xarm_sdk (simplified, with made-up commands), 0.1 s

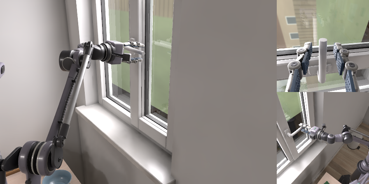R 541 335 1450, 98 9 -17, -17 0 -98, 42. Camera -29 -433 1699, 55 74 -40, 80 -60 0
arm.set_servo_cartesian([540.7, 334.5, 1450.2, -100.0, 1.0, -84.9])
arm.set_gripper_position(337)

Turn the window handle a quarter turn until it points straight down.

arm.set_servo_cartesian([551.3, 335.8, 1448.2, -99.9, 0.8, -84.9])
